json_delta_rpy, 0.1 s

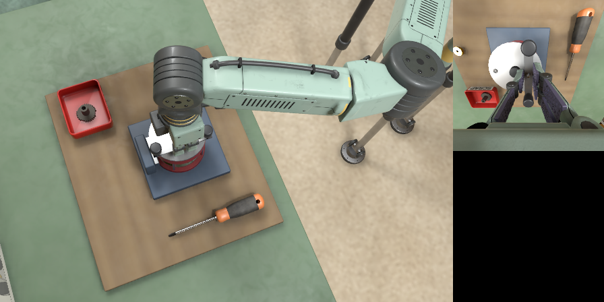R 822 102 924, 0 0 -100, 12 99 0, 15. Base. Camera 941 377 1752, -21 -25 -95, -88 48 7

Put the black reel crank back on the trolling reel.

{"arm": {"grip": 0.22}}
